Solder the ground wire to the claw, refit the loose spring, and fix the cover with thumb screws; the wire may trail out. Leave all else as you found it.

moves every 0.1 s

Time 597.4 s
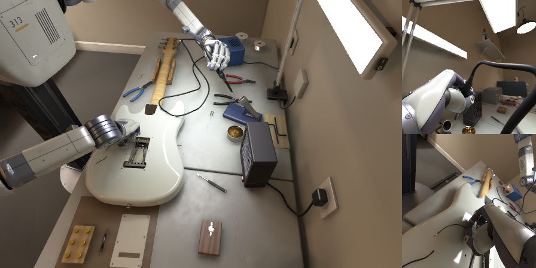C552 R435665368500600500508500600000t517540606i520550607m507544565r490543558l479541552e375603292 L510622420487536408444574537000t516459622i521450624m506452624r487441621l472450608e451591523

L480450479507512514500
L478457471509513516500l506499499
L474467463510515518500
L472483456510515519500
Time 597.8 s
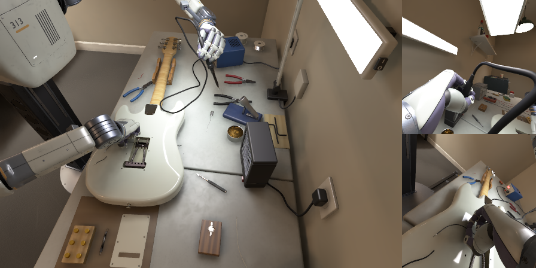C552 R435665368500600500508500600000t517540606i520550607m507544565r490543558l479541552e375603292 L500606411465541416438558554000t516459622i521450624m505452624r487441621l474449608e453575521

L471494452510515520500i497525487l502498500
L471501449510515520500
L470502448511516520500
L470506448511516520500e518481442
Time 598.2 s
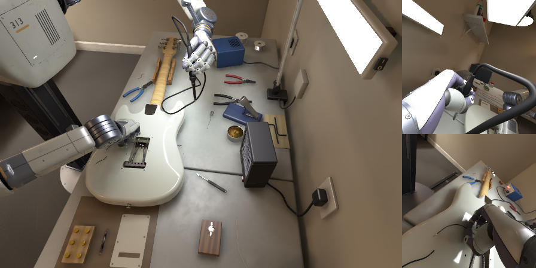C552 R435665368500600500508500600000t517540606i520550607m507544565r490543558l479541552e375603292 L488605393439539431440534572000t516459622i521450625m505452624r487441621l475447608e460567505

L471512449510516520500
L473523453510515519500t505463478i497526485m500507496r501508497l500499500
L474533457510514518500
L476538460509513517500
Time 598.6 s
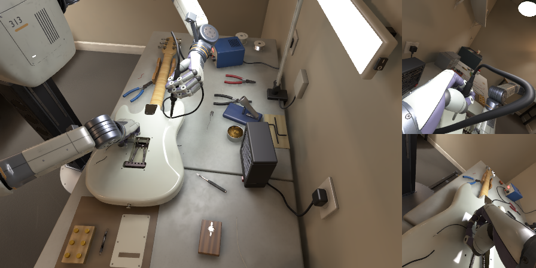C552 R435665368500600500508500600000t517540606i520550607m507544565r490543558l479541552e375603292 L477612376419530450450509586000t515459622i521451625m503452624r487442621l474447607e465566482

L478538463508512516500i497525486m501506497l500501500
L481532469507510513500
L485524477506508510500
L492513488
